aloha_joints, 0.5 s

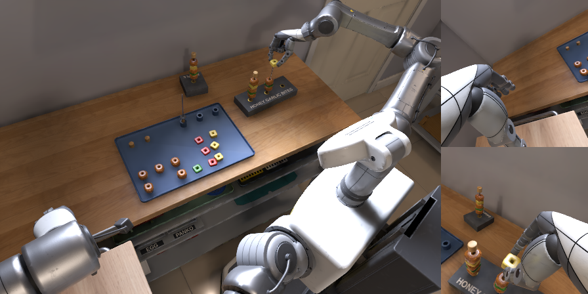R joints 58 101 -47 103 -74 54 -149, 565 -372 202, 2 34 -94, 100 -5 0, 12, tips 15 30 134, 16 70 136, 7 48 71, -11 45 64. L joints 124 128 -86 108 -75 90 -172, 359 504 324, 0 0 -100, -100 0 0, 104, tips 9 10 133, 25 -112 135, 6 -113 135, -11 -113 131. Torso joints 554. Camera 33 485 967, 39 -45 -80, -69 -72 6
[2.157, 2.238, -1.496, 1.889, -1.306, 1.573, -3.007, 1.00, 0.009, 0.010, 0.133, 0.025, -0.112, 0.135, 0.006, -0.113, 0.135, -0.011, -0.113, 0.131, 1.007, 1.754, -0.815, 1.804, -1.297, 0.947, -2.602, 0.12, 0.015, 0.030, 0.134, 0.016, 0.070, 0.136, 0.007, 0.048, 0.071, -0.011, 0.045, 0.064, 0.554]

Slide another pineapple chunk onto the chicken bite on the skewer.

[2.157, 2.238, -1.497, 1.889, -1.305, 1.572, -3.007, 1.00, 0.009, 0.010, 0.133, 0.025, -0.112, 0.135, 0.006, -0.113, 0.135, -0.011, -0.113, 0.131, 0.956, 1.754, -0.851, 1.837, -1.327, 0.858, -2.595, 0.00, 0.014, 0.035, 0.133, 0.017, 0.064, 0.134, 0.007, 0.048, 0.072, -0.010, 0.044, 0.065, 0.554]
